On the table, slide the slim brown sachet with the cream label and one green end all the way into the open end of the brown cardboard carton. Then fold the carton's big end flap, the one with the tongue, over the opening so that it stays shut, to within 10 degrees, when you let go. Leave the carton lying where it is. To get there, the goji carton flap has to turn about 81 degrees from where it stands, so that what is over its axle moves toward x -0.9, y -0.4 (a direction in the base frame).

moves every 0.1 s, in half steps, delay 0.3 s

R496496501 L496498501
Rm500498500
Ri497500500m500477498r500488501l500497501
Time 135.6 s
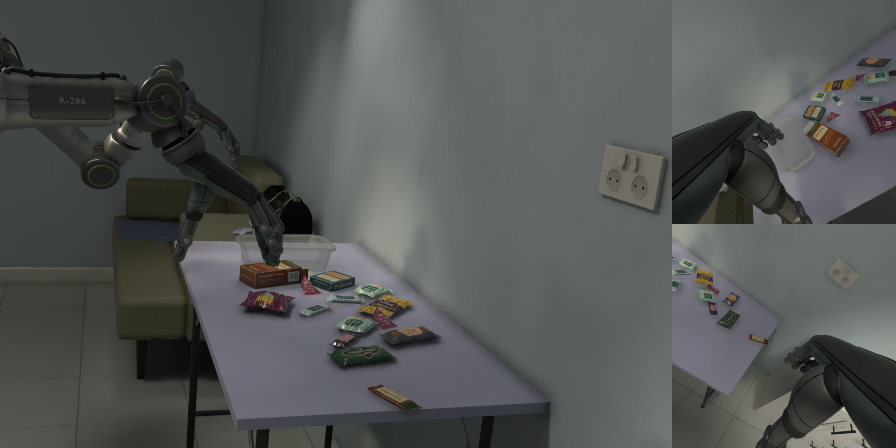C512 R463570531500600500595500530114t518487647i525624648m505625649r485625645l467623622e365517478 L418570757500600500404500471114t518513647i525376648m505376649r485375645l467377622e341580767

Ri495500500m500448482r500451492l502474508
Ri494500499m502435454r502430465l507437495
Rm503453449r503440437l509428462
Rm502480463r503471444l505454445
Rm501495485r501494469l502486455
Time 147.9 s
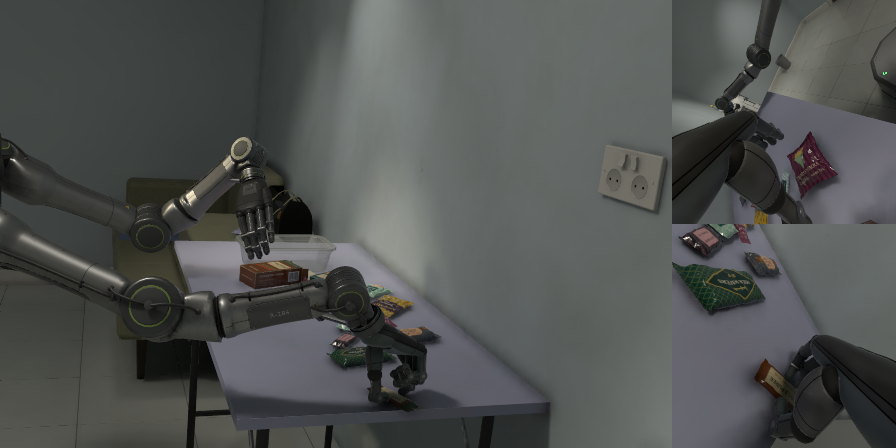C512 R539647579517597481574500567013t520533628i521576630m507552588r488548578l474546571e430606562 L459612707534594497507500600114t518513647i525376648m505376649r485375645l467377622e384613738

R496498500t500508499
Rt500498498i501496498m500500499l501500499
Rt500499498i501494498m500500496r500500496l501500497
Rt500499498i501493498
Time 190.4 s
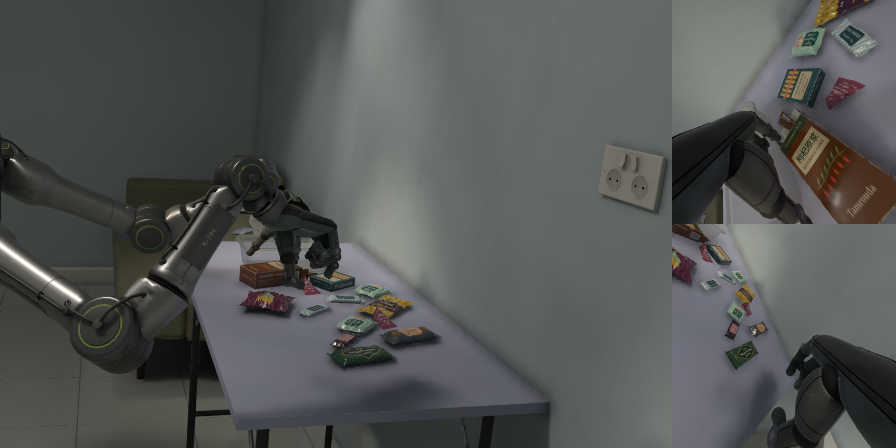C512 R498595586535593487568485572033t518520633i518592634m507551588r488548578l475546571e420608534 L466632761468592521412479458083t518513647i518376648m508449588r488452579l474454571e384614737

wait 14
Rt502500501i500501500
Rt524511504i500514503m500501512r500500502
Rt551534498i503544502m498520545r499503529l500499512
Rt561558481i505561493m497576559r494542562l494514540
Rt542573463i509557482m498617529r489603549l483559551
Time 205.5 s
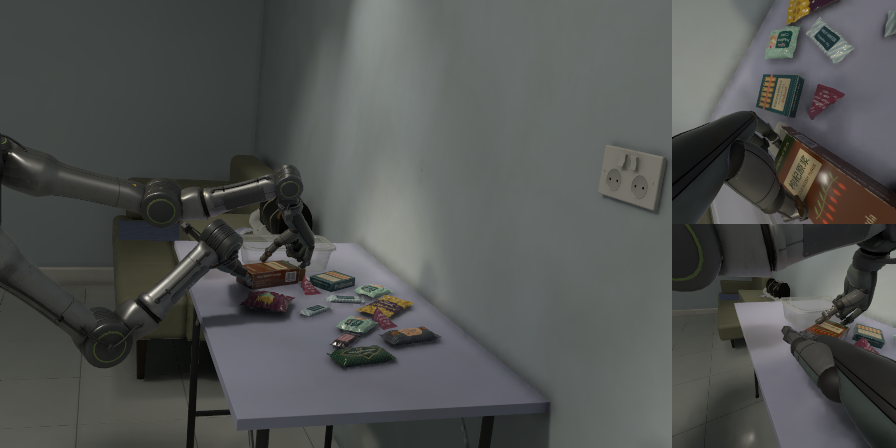C512 R428643707459587526541492591035t566623588i532671615m505683621r479672616l453646601e387649630 L472636756452586518415460466059t518498649i518395649m508449588r488452579l474454571e393595731

L489500489495492504500t500492500i500501500
L489500489495492504500t500493499i500499500m500500501
L488500490493492505500t500491500
L487500488493494503500t500496500i500508500m500500499r500500499l501500499
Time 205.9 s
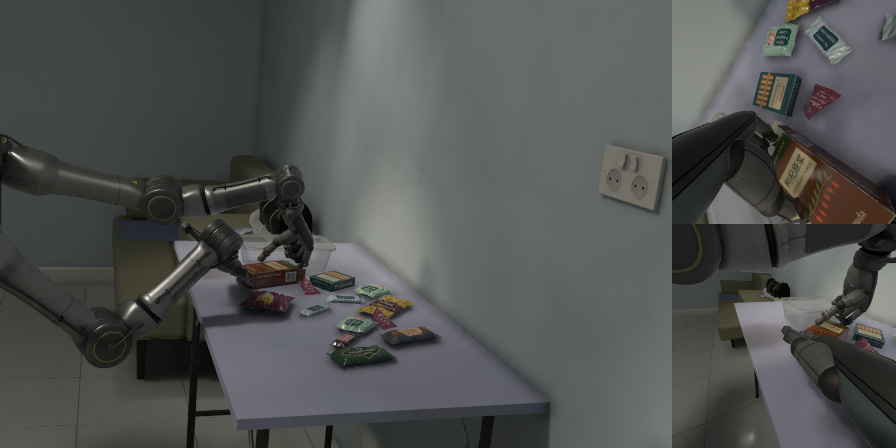C512 R428643707459587526541492591035t566623588i532671615m505683621r479672616l453646601e387649630 L471636754449585513418456464059t518500648i518397649m507449588r488452579l474454571e393592730

L484498487493494503500t500501500i500499500m500499500r501500500l501500500
L484498487494494502500t500499500i500498500
Lt500497500i500496500m500500501r500500501
hold
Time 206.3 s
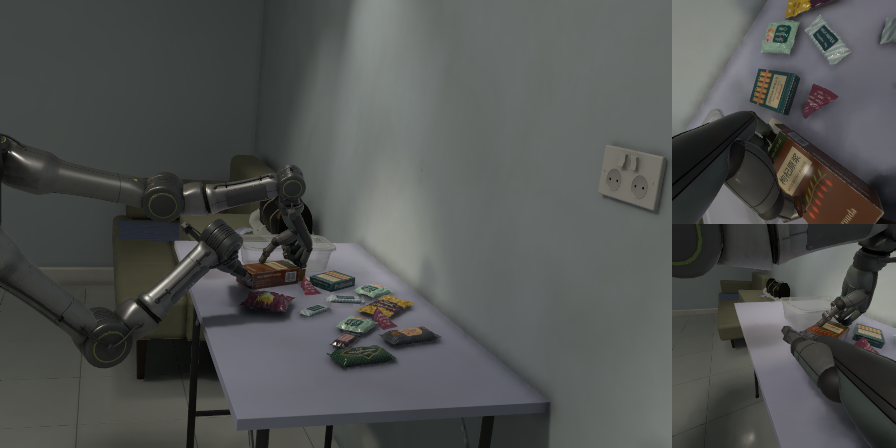C512 R428643707459587526541492591035t566623588i532671615m505683621r479672616l453646601e387649630 L470636752447585508420453463051t518494648i518402649m507448588r488452578l475454570e393591730

hold
hold
hold
Lm500500499
L495500498
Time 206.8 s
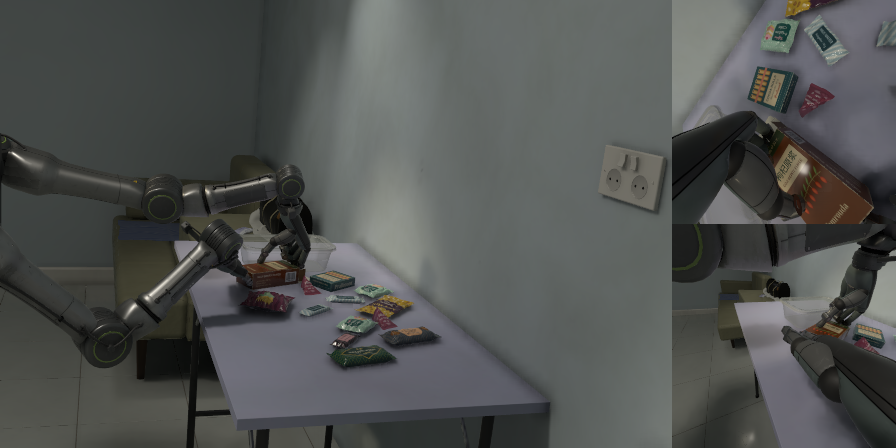C512 R428643707459587526541492591035t566623588i532671615m505683621r479672616l453646601e387649630 L469636751446584505421452462050t518491648i518398649m507448589r488452579l475454571e393592731

L492500496
hold
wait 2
Rr500501500
hold
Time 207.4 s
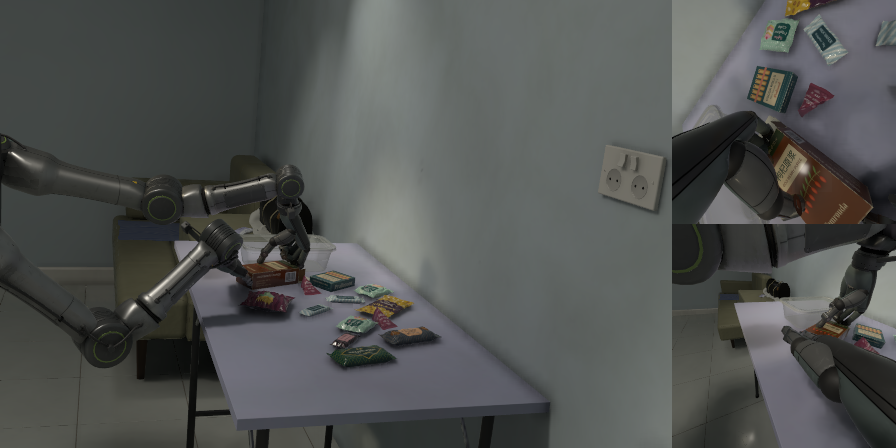C512 R428643707459587526541492591035t566623588i532671615m505683621r479672616l453646601e387649630 L469636751447584506421452462050t518491648i518398649m507448588r488452579l475454571e393593731

hold
Rr500502497 L498492501502502499500i501500500
Rr500501498 L501486502505504496500
L509480507509508490500
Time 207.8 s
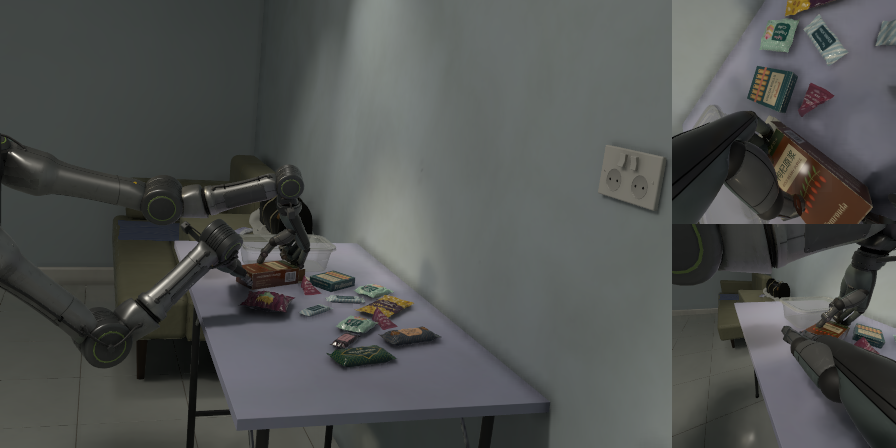C512 R428643707459587526541492591035t566623588i532671615m505683621r479672617l453646601e387649630 L468636751447584506421452462050t518491648i518398649m507448588r488452579l475454571e393593731

L518478513514514486500
Rr499503496 L528480517519520482500i499500500
L536482521524524478500
L544486522525524476500
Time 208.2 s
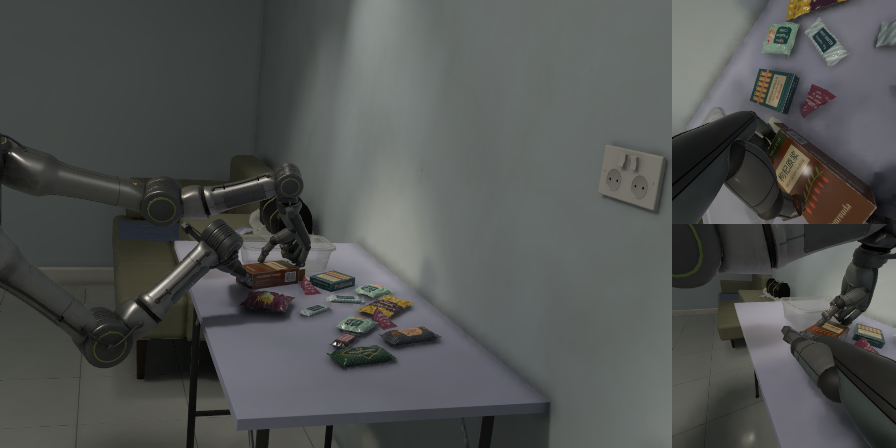C512 R428643708459587526541492591035t566623588i532671615m505683621r480670620l453646601e387649630 L470635752450586510418457463050t518491648i519398649m507448588r488452579l475454571e393594731

L549488522524522474500
L553490523521520475500
L555494522519518478500
L556496519518516478500
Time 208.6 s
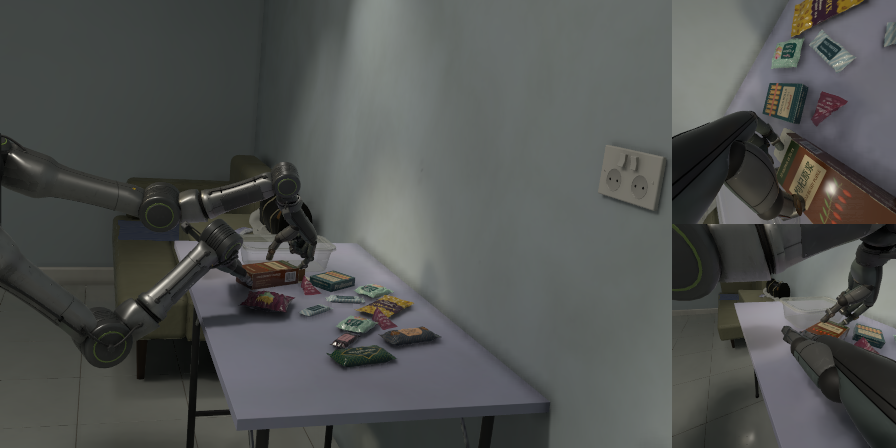C512 R428643707459587526541492591035t566623588i532671615m505683621r479670620l453646601e387649630 L477633756462589526410471469050t518491648i518398649m507448588r488452579l475454571e392598730

L554496518516512479500
L541494512511508483500
hold
hold
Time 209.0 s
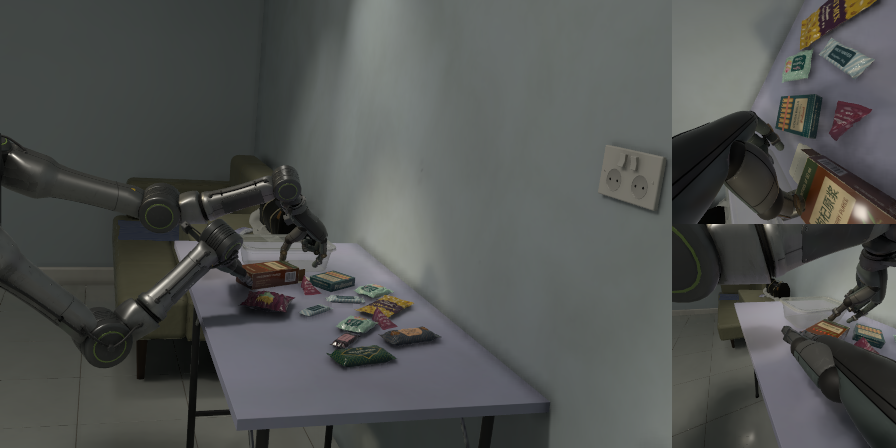C512 R428643707459587526541492591035t566623588i532671615m505683621r479670620l453646601e387649630 L487632761475589537405483475050t518491648i518398649m507448588r488452579l475454571e392597729

L500498500501502497500
hold
hold
Li500499500
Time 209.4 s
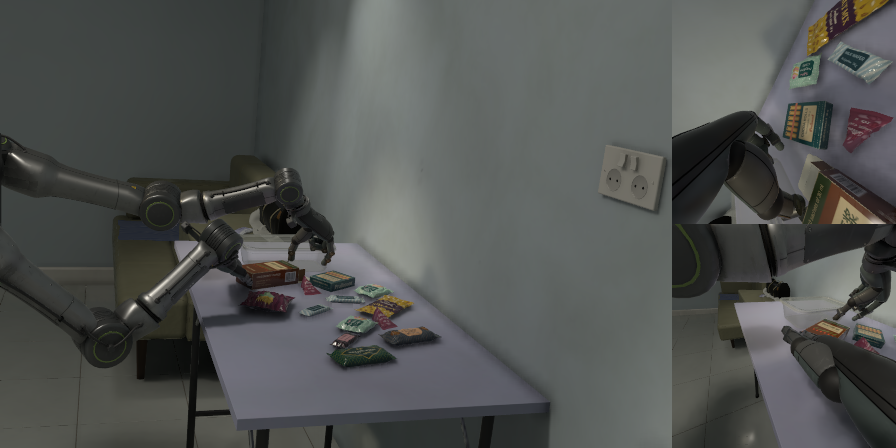C512 R428643707459587526541492591035t566623588i532671615m505683621r479670620l453646601e387649630 L490632762479589540404488476050t518491648i518398649m507448588r488452579l475454571e393596729

Lt519492501i501488499m500500507r500500501
Lt552463493i504469493m498488538r500502517l500501505
Lt565434473i508450481m497437561r496472555l496492534
Lt552409451i510449472m498384535r490411557l485452552
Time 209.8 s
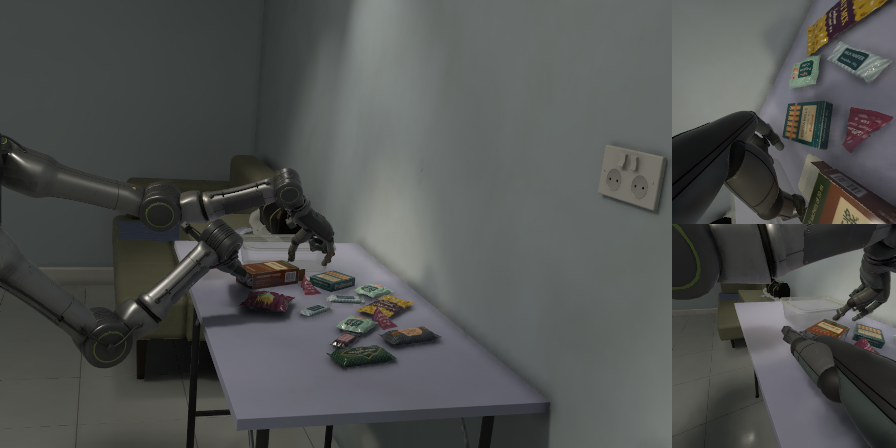C512 R428643707459587526541492591035t566623588i532671615m505683621r479670620l453646601e387649630 L490632762480589540403488477050t521490649i518395649m507448589r488452579l475454571e393597729

Lt506414444i510469480m500383494r491376516l473411531
Lt480445463i506486488l478413500
Lt485478485i503493493m501487490r501467484l494446479
L494494496t496499501i497507507m500508506r501498498l501487491
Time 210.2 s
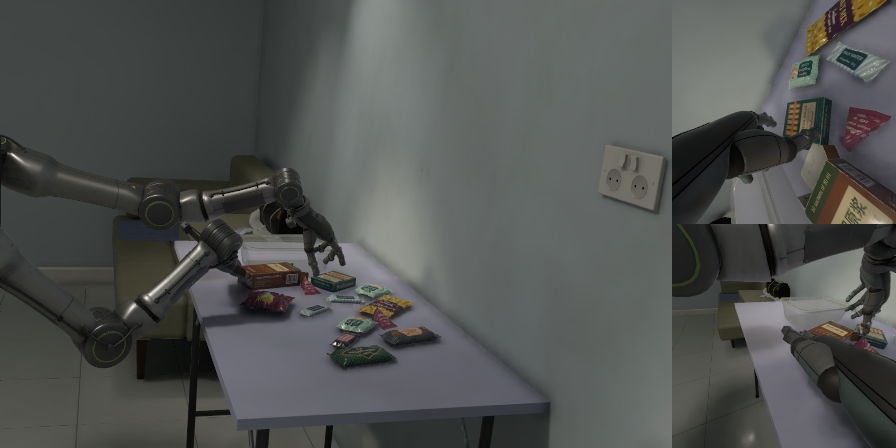C512 R428643708458587526541492591035t566623588i532671615m505683621r479670620l453646601e387649630 L490633762479589540404488477045t588402605i528338624m504342641r479372643l458411625e393596729

Lt497517512i490543528m499553524r501526516l503504503
Lt486533516i489584533m500603501r504583512l508547518
Lt471548509i494590519m502610459r508611472l518586495
Lt462551495i499567502m503570445r508586442l518583462
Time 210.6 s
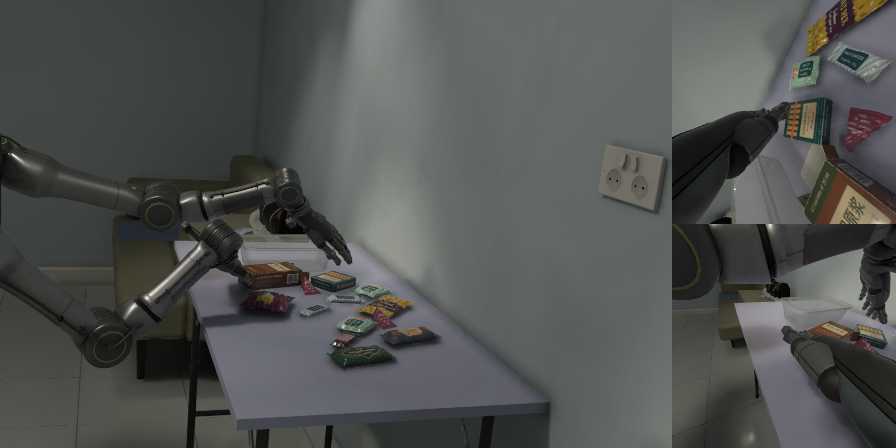C512 R428643707459587526541492591035t566623588i532671615m505683621r479670620l453646601e387649630 L490632762480589540403488477024t571384595i527345631m505338638r480341628l452361608e393597729

Lt471537493r504534445l506547449
Lt484518493i500512497m501504488r501504475l505511467
Lt493504495m500501493r500500493l505500492
Lt498501498i501497501m500500494r500500497l502500497
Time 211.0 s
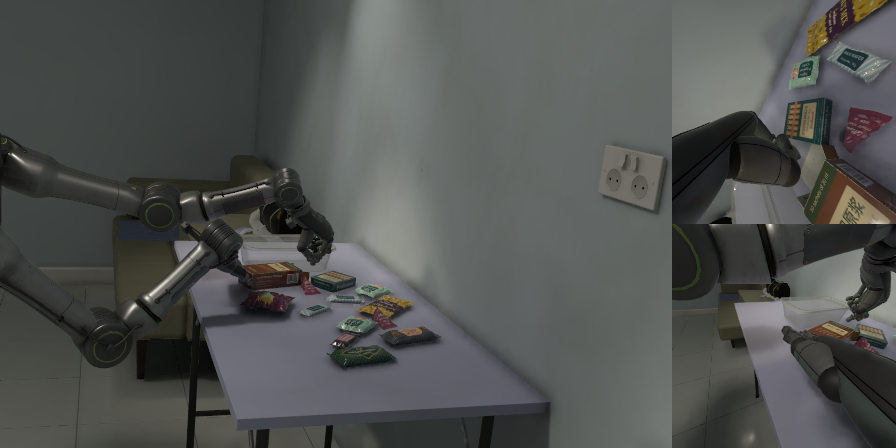C512 R428643707459587526541492591035t566623588i532671615m505683621r479670620l453646601e387649630 L490632762480589540403489477000t533440600i520437650m507448596r488452586l469454583e392597729

Li501497501
Li501497501
Li501497501l500500499
Li501497501
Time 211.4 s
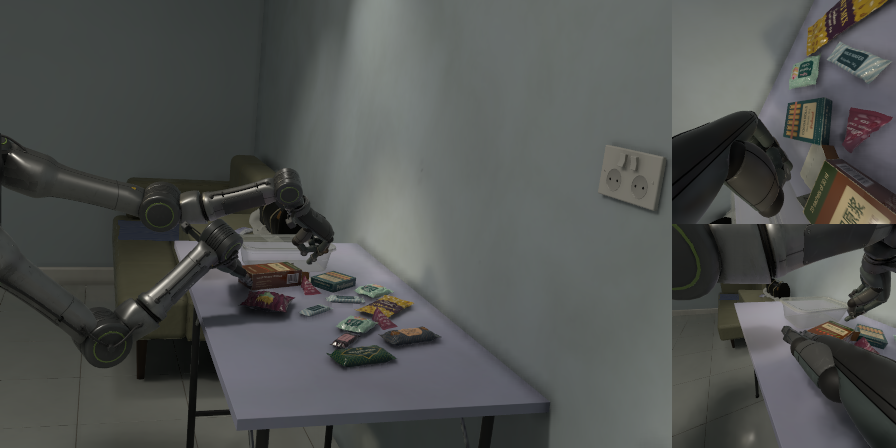C512 R428643707459587526541492591035t566623588i532671615m505683621r479670620l453646601e387649630 L490632762480589540403488477000t527445596i521438650m507448589r488452579l473454572e393597729

Li501497501
Li501497501
Li501497501
Li501497501
Li502497501
Li502497501
Li502497501
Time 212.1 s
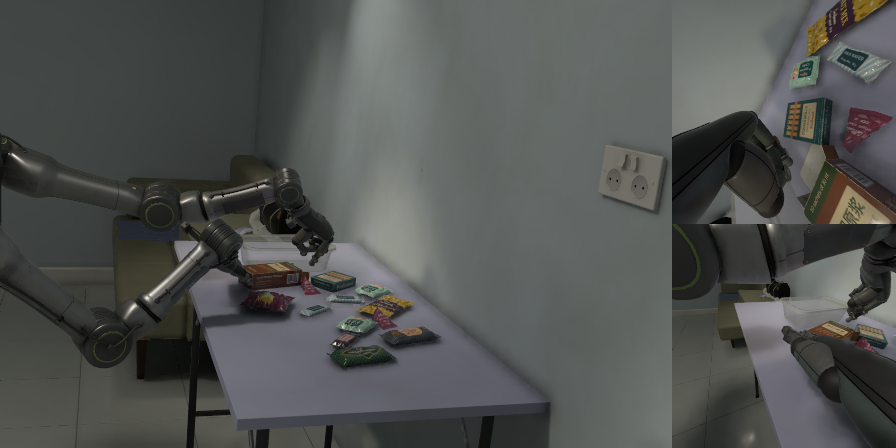C512 R428643707459587526541492591035t566623588i532671615m505683621r479670620l453646601e387649630 L490632762480589540403488477000t527445596i524431652m507448589r488452579l473454571e393597729

Li502497501
Li501497501
Li501497501
Li500497501
hold
L497498499i500498500
L499498498i500502499
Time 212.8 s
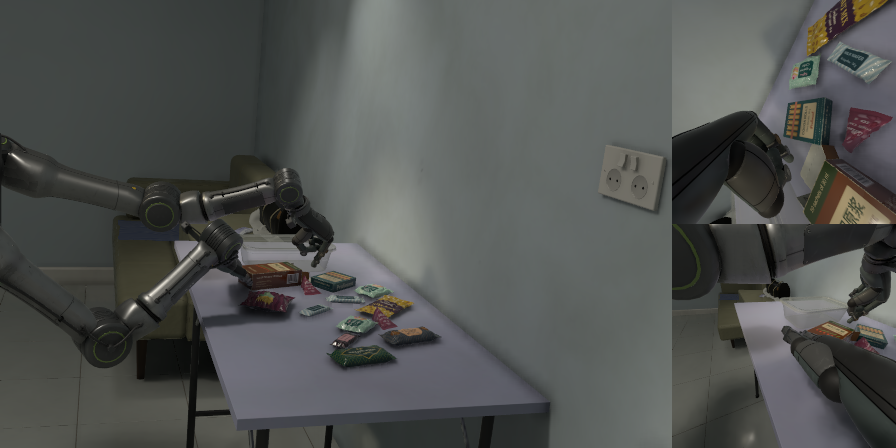C512 R428643707459587526541492591035t566623588i532671615m505683621r479670620l453646601e387649630 L490632762480589540403488477000t527445596i526427653m507448589r488452579l473454571e393597729

Li500504499
L497496499i500506499
Li499506498
Li500504499
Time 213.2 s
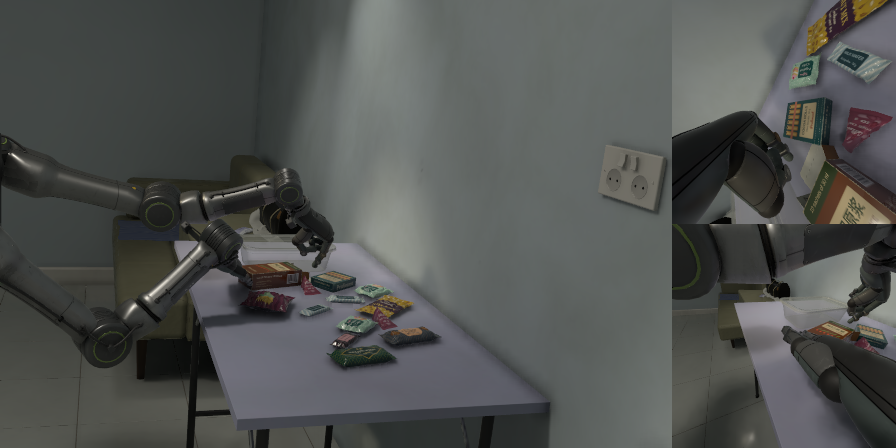C512 R428643707459587526541492591035t566623588i532671615m505683621r479670620l453646601e387649630 L490632762480589540403488477000t527445596i526426652m507448589r488452579l473454571e393596729

hold
Li500503499
L497500499501500497500i500502499
L501502502
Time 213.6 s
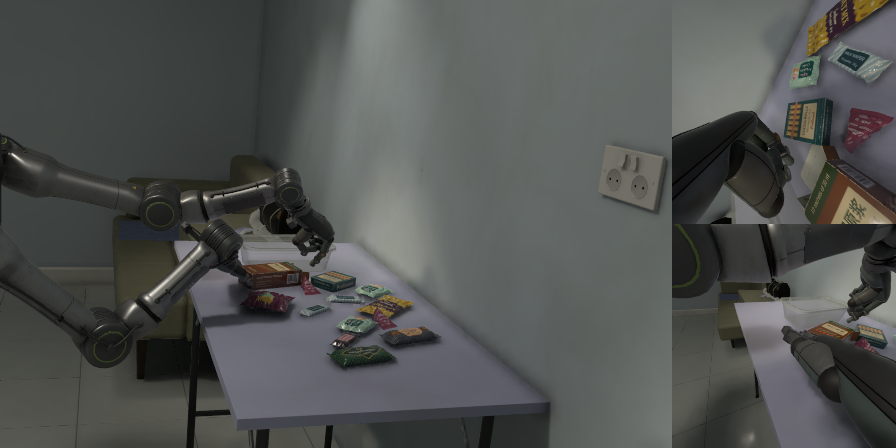C512 R428643707459587526541492591035t566623588i532671615m505683621r479670619l453646601e387649630 L490632762480589540403488477000t527445596i526432651m507448589r488452579l473454571e393596729

L503506503502500495500i500501499
L506508504504500492500i499502499
L506508504504500492500i499503499
L506510504504500492500i499503499
L507508506504502492500i500502499
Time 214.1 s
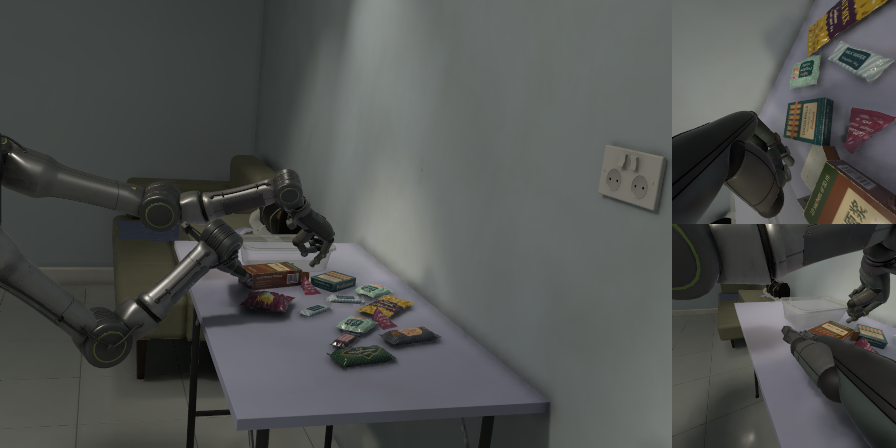C512 R428643707459587526541492591035t566623588i532671615m505683621r479670619l453646601e387649630 L491633762480589541403490477000t527445596i526435650m507448589r488452579l473454571e393597729

L507510506505502492500
L505510507505502492500i500501499
L506510504505500492500i500501499
L504510505504500492500i500502499
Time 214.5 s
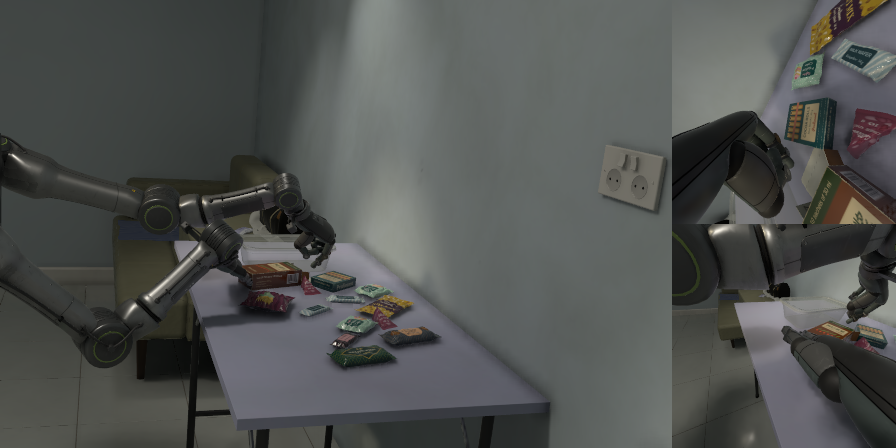C512 R428643707459587526541492591035t566623588i532671615m505683621r479670619l453646601e387649630 L493635763484589542403494477000t527445596i525439648m507448589r488452579l473454571e392600729

L506510504504500492500i500502499
L505510507504500492500i500502499
L507510506504500492500
L504508505i500502499
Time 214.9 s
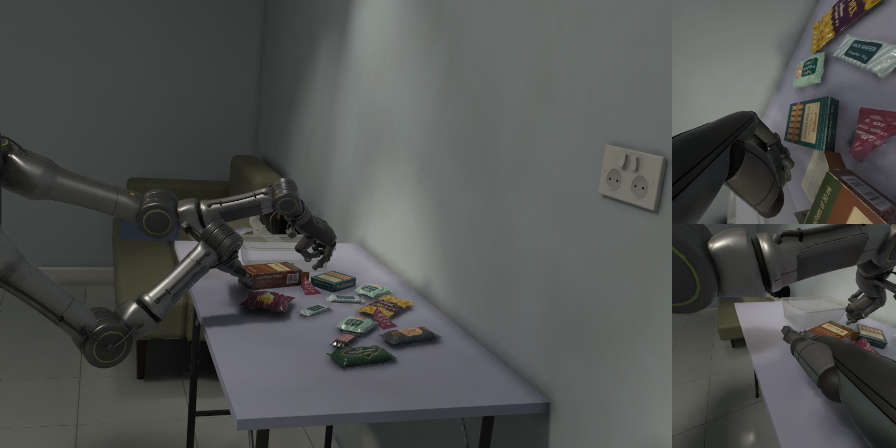C512 R428643707459587526541492591035t566623588i532671615m505683621r479670619l453646601e387649630 L494637765488589544403499477000t527445596i525440647m507448589r488452579l473454571e391602729

hold
Li500501499
L497498499i500501499
hold
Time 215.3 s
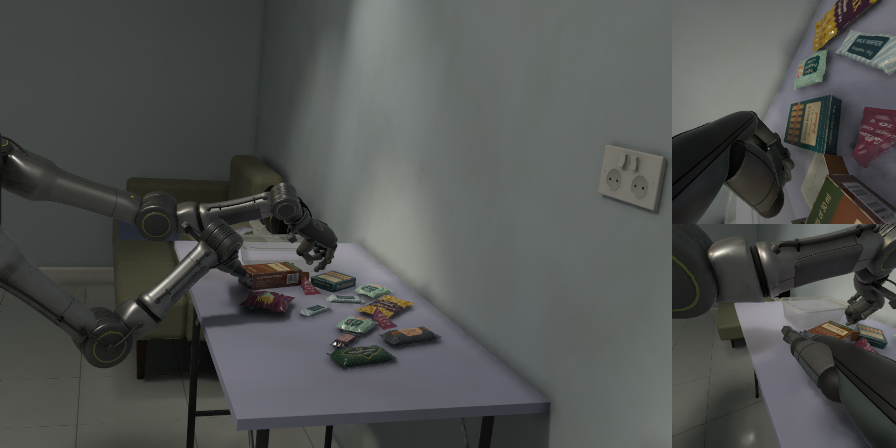C512 R428643707459587526541492591035t566623588i532671615m505683621r479670619l453646601e387649630 L496638766491589546403502477000t527445596i525443646m507448589r488452579l473454571e390604729

Li500501499
L497498499502500499500i500502499
hold
Li500502499
hold
Li500501499
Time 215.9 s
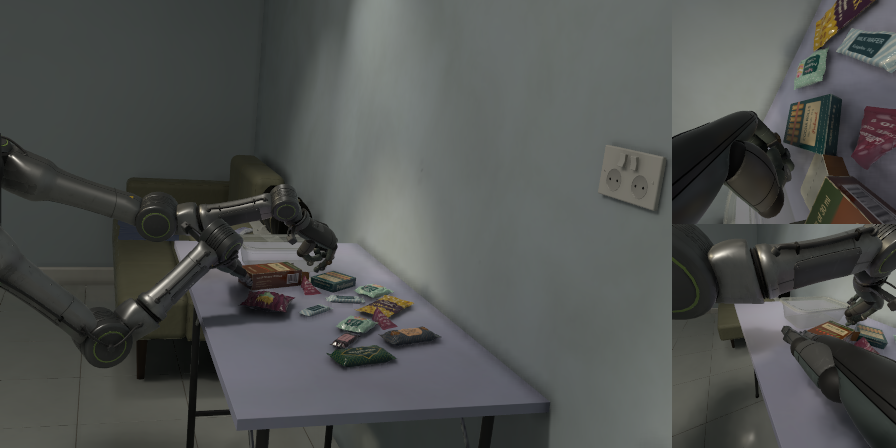C512 R428643707459587526541492591035t566623588i532671615m505683621r479670619l453646601e387649630 L496639766492588546403503477000t527445596i525445644m507448589r488452579l473454571e390604729

hold
Li500501499
hold
Li499501499
Li499501499
Li500501499
Li500501499
Li500501499
Li500501499
Li500501499
Li500501499
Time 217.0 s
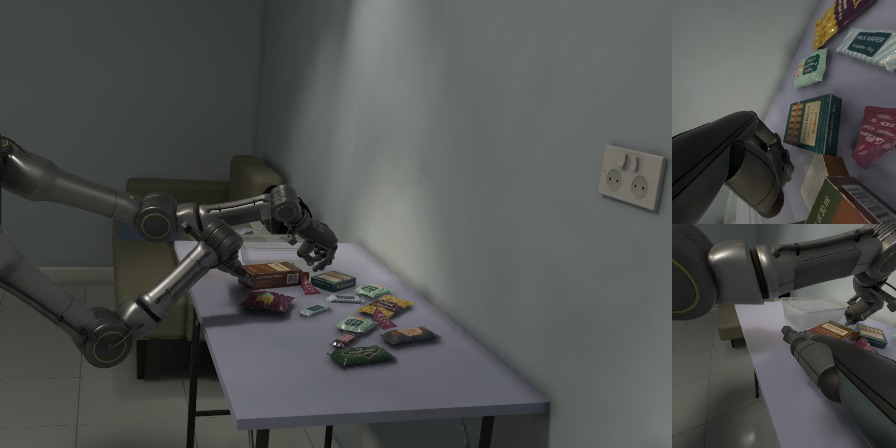C512 R428643707459587526541492591035t566623588i532671615m505683621r479670619l453646601e387649630 L496639766492588547403503477000t527445596i524451639m507448589r488452579l473454571e390604729

Li500501499
Li500501499
Li500501499
L497498497500502500500i500501499
L497502499502504499500i500501499
L497508499502506499500i500501499
L497512499502508499500i500501499
L497512499502508499500i500501499
L497512499502510499500i500501499
L497510499i500501499
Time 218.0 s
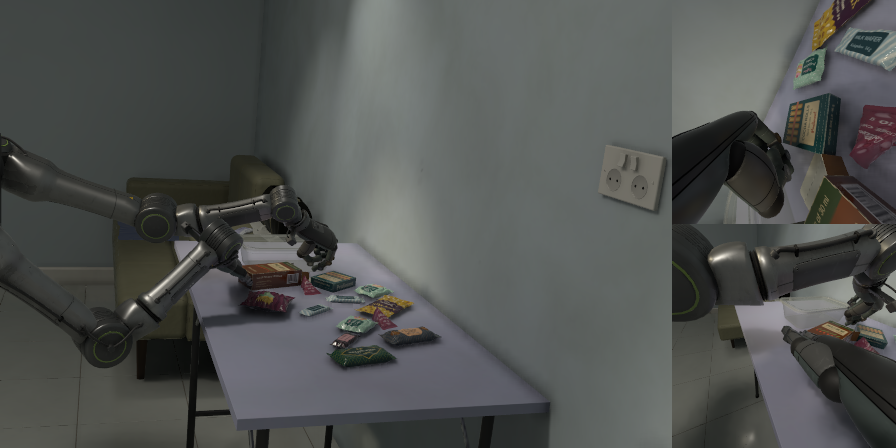C512 R428643707459587526541492591035t566623588i532671615m505683621r479670619l453646601e387649630 L496640766493588547402503479000t527445596i524452638m507448589r488452579l473454571e390605729

Li500501499
L497502499i500501499
Li500501499
Li500500499
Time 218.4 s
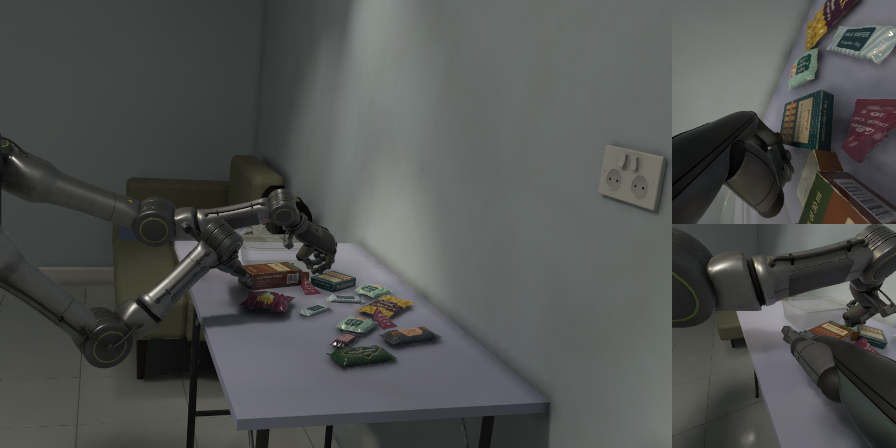C512 R428643707459587526541492591035t566623588i532671615m505683621r479670619l453646601e387649630 L496642766495587548401504483000t527445596i524453636m507448589r488452579l473454571e389608730

Li500500499
Li499501499
L497498499501504497500i499501498
L499502498504510494500
L499506498504512492500
L499508498504512492500i499501498
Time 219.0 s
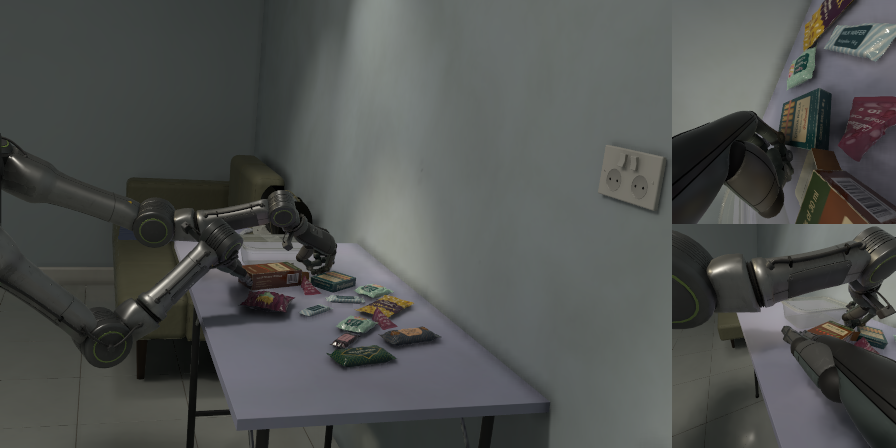C512 R428643707459587526541492591035t566623588i532671615m505683621r479670619l453646601e387649630 L496642766495587548401504484000t527445596i524454635m507448589r488452579l473454571e389608730

L497508499
L497508499i499501498
L497510499501502497500
L497510499
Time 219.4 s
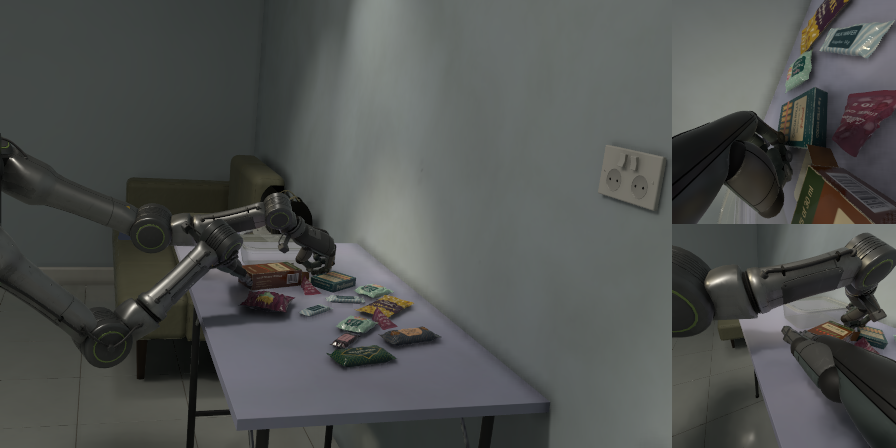C512 R428643708459587526541492591035t566623588i532671615m505683621r479670619l453646601e387649630 L497643766501587550401507489000t527445596i522455632m507448589r488452579l473454571e387612731

hold
L497496499
hold
hold
